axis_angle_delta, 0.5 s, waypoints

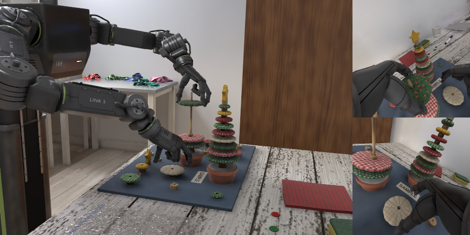R 534 -137 61, -5 33 -94, 98 18 1, 81, tips 12 -8 104, 19 86 105, 5 86 105, -8 34 56, -18 33 51. L 549 -5 212, -7 -34 -94, -98 18 0, 73, tips 13 1 105, 20 -84 105, 6 -85 106, -9 -35 47, -18 -34 43. Base. Camera 843 -1085 409, -29 93 -22, 95 30 1

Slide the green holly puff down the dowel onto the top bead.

right position: 0.0 0.0 0.0; thumb: 0.0 -0.1 0.0; index: 0.0 0.0 0.0; middle: 0.0 0.1 -0.1; ring: 0.0 0.1 0.0; little: 0.0 0.0 -0.1
left position: 0.0 0.0 -8.7; rotation: -0.72 -0.67 -0.18 0.2; gripper: 6.0; thumb: 0.0 -1.2 0.1; index: 0.0 0.6 0.1; middle: 0.0 0.5 0.0; ring: 0.0 0.0 0.0; little: 0.0 0.0 0.0
base: 0.0 0.0 0.0
